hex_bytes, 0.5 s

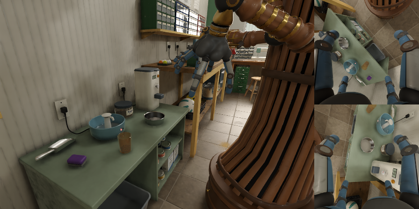R 195 151 1116, -53 81 -24, -51 -8 85, 195, tips 0 -110 179, 109 0 179, 0 109 179, -109 0 179. L 181 131 641, -10 92 38, 86 27 -44, 195, tips 0 110 179, 110 0 179, 0 -110 179, -110 0 179. Camera 524, 0 35 94, 100 0 0

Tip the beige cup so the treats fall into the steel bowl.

7F982B7CC7AE8268F419680089A80076580080180076580189B8008017CE73B7EE85682668D1B180076480074E8008038008B38038B2800803
